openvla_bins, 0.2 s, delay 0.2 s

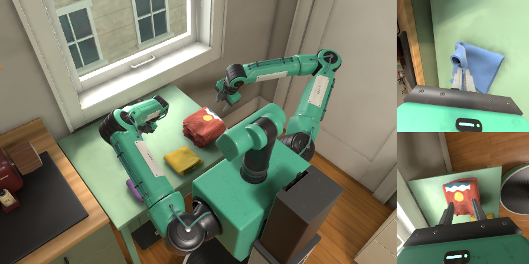R 105 -123 1400, -20 47 86, 62 74 -26, 44. L -304 32 1441, -63 71 32, 64 24 73, 6. Base. Camera 1912, 1 -67 -74

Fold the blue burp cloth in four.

128 128 128 128 128 128 102 128 128 128 128 128 128 17 128 128 128
